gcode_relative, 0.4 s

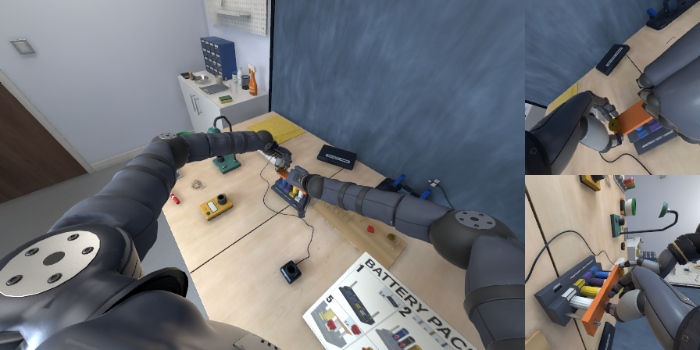R 647 146 115, 67 -8 -74, 12 99 1, 1, tips 15 35 125, 16 59 125, 6 44 74, -10 40 66, -21 39 59. L 687 245 116, 0 1 -100, -94 35 0, 30, tips 15 -24 125, 23 -69 126, 6 -69 125, -10 -40 65, -21 -39 59. Base. Head 29 46. Camera 119 38 686, 61 33 -71, 48 -88 0

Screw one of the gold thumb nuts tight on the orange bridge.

T1 G91 G1 X0.0 Y0.0 Z0.0 A0.0 B0.0 C0.0 S2.8
T2 G91 G1 X0.3 Y-0.7 Z0.0 A0.0 B0.0 C33.5 S30.0
T2 M100 (middle) 1.0 0.9 0.0
T2 M100 (little) 0.1 0.0 1.0
